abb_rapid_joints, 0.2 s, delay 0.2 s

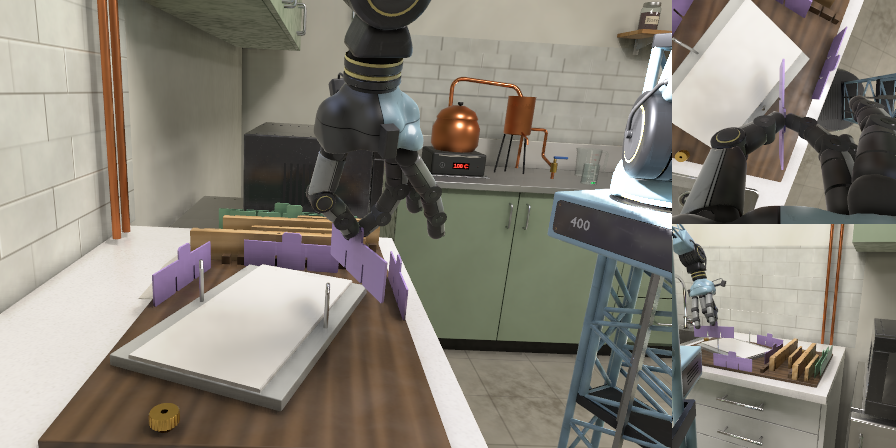R joints -48 32 -57 116 10 52 173, 583 -56 175, -14 -30 -94, -99 12 11, 0, tips 0 -10 175, 30 94 176, 0 9 177, -30 95 176. Torso joints 562. Camera 865 461 331, -42 -87 -26, -90 42 6
MoveAbsJ [-48.0,32.3,-57.0,116.3,10.3,51.9,172.8], vmax, fine, tool0;
g_MoveTo 0.0;
Set_thumb [0.0,-10.2,174.5];
Set_index [30.3,93.9,176.2];
Set_middle [0.0,9.2,176.9];
Set_ring [-30.3,94.9,176.1];
Set_torso [561.9];

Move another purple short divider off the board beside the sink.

MoveAbsJ [-58.1,44.8,-69.4,112.4,27.2,62.7,173.3], vmax, fine, tool0;
Set_thumb [0.0,11.3,163.6];
Set_middle [0.0,-23.9,157.9];
Set_ring [-30.3,94.7,176.1];
Set_torso [562.9];
